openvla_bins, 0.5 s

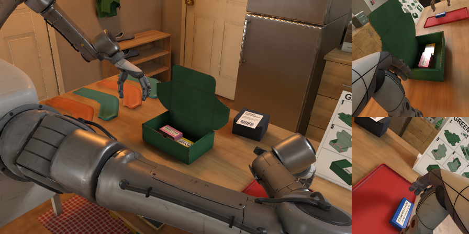R 325 215 887, -3 86 50, 67 -35 65, 90, tips 10 -1 134, 25 106 136, 6 105 135, -11 104 131. L -173 -84 1238, -4 94 34, -100 -7 7, 75, tips 11 -5 134, 25 -96 136, 6 -97 135, -12 -98 132. Base. Camera 700, 3 -86 -50

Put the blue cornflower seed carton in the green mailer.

133 159 152 128 124 125 214 128 125 127 128 127 128 128 127 128 128 128 128 128 128 128 128 128 128 185 128 128 128 128 128 128 128 128 128 128 128 128 128 128 128
